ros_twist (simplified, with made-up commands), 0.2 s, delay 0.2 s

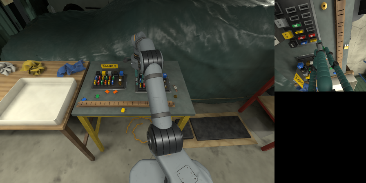R 676 158 116, 0 0 -100, -86 -51 0, 34. Base. Head 0 49. Camera 18 169 755, 66 0 -75, 0 -100 0

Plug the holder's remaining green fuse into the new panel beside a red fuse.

twist: {linear: {x: 0.046, y: -0.103, z: -0.085}, angular: {x: 0.00, y: 0.01, z: -0.04}}
gripper: {position: 0.025}
cmd_vel: {linear: {x: 0.000, y: 0.000}, angular: {z: 0.00}}
head: {pan: 0.00, tilt: 0.00}
